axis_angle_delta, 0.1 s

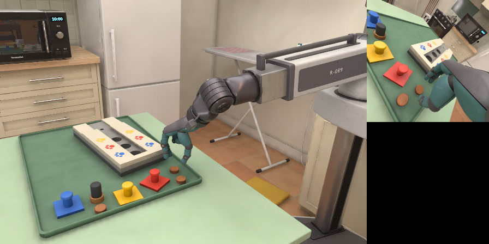R 659 -44 60, -1 0 -100, 58 -82 0, 40, tips 15 20 122, 24 75 123, 6 75 123, -9 31 78, -19 32 70. Camera 886 647 470, -31 -87 -38, -94 33 2

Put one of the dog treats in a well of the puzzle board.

position: 0.1 -0.3 -0.7; rotation: 0.77 -0.64 0.00 0.2; gripper: 4.1; thumb: 0.0 0.0 0.0; index: 0.0 0.0 0.0; middle: 0.0 0.0 0.0; ring: 0.0 0.0 -0.1; little: 0.0 0.0 0.1
